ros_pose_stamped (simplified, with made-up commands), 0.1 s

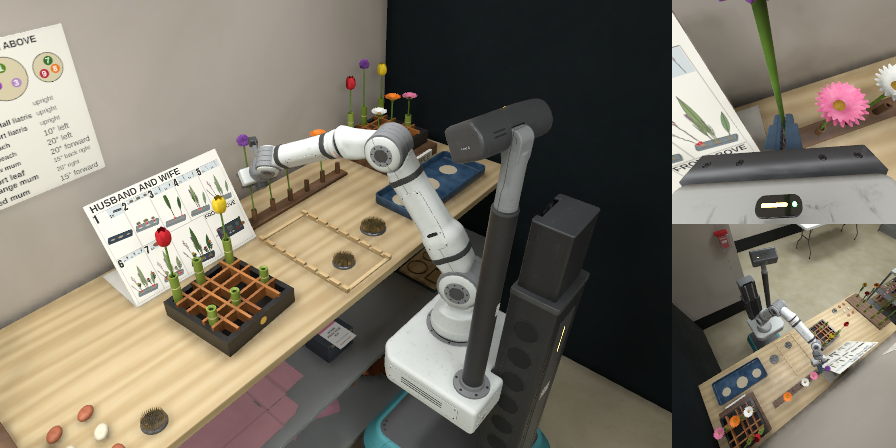R 769 112 149, 70 -18 -69, -25 -97 -1, 4. Base. Camera -425 988 1034, 56 -59 -58, -74 -67 -2
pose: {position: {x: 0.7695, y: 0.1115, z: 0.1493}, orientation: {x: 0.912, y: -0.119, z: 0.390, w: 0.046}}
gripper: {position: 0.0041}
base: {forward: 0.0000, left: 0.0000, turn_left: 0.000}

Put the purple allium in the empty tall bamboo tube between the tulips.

pose: {position: {x: 0.7700, y: 0.1113, z: 0.1561}, orientation: {x: 0.912, y: -0.119, z: 0.390, w: 0.045}}
gripper: {position: 0.0000}
base: {forward: 0.0001, left: 0.0000, turn_left: 0.000}
